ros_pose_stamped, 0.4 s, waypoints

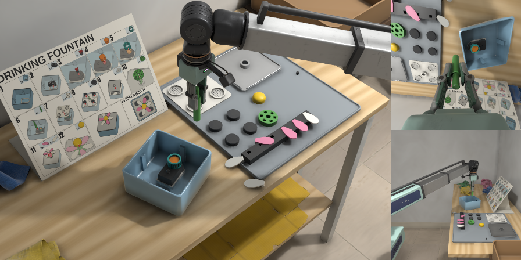R 699 -594 219, -1 0 -100, 99 17 -1, 16. Base. Camera 1320 125 1109, -45 -52 -72, -76 65 0
pose: {position: {x: 0.6990, y: -0.5940, z: 0.2191}, orientation: {x: -0.645, y: -0.764, z: 0.004, w: 0.004}}
gripper: {position: 0.0164}
base: {forward: 0.0000, left: 0.0000, turn_left: 0.000}

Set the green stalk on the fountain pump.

pose: {position: {x: 0.7977, y: -0.5861, z: 0.1991}, orientation: {x: -0.428, y: -0.904, z: 0.002, w: 0.004}}
gripper: {position: 0.0002}
base: {forward: 0.0004, left: 0.0000, turn_left: 0.000}
